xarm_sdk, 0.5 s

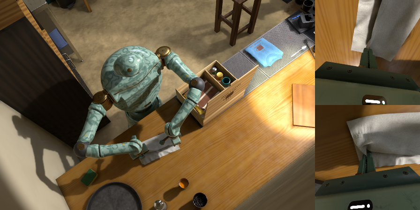R 449 -248 26, 0 3 -100, 11 99 3, 2. L 509 -35 31, 1 -5 -100, -97 23 -2, 2. Base. Camera 1007 -249 1650, -43 16 -89, 60 79 -15
right.set_servo_cartesian([449.4, -248.3, 25.9, 178.4, 0.1, 173.9])
right.set_gripper_position(16)
left.set_servo_cartesian([509.1, -35.0, 30.9, -178.9, -2.6, -103.1])
left.set_gripper_position(15)
base.move(0.0, 0.0, 0.0)

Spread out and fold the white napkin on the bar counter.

right.set_servo_cartesian([460.5, -264.3, 43.3, 175.8, -0.5, 169.5])
right.set_gripper_position(42)
left.set_servo_cartesian([509.3, -34.9, 38.7, -179.4, -2.8, -103.1])
left.set_gripper_position(0)
